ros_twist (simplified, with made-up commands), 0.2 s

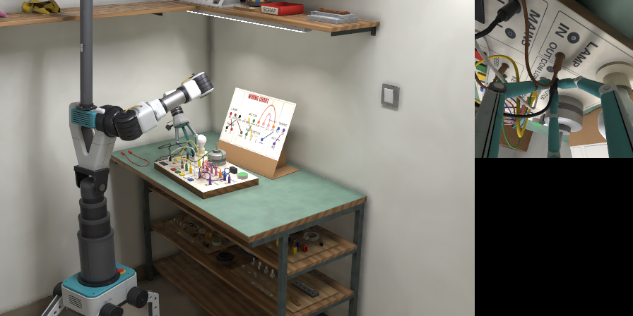R 518 -161 895, -13 -53 -84, 94 -34 7, 7, tips 0 -10 199, 9 7 199, -8 4 198. Base. Camera -1764 -2046 1935, 77 54 -34, 58 -82 0

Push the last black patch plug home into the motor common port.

twist: {linear: {x: -0.020, y: -0.003, z: -0.001}, angular: {x: 0.28, y: -0.01, z: 0.00}}
gripper: {position: 0.000}
thumb: {thumb_x: 0.000, thumb_y: 0.000, thumb_z: 0.000}
index: {index_x: 0.000, index_y: 0.000, index_z: 0.000}
middle: {middle_x: 0.000, middle_y: 0.000, middle_z: 0.000}
cmd_vel: {linear: {x: 0.000, y: 0.000}, angular: {z: 0.00}}
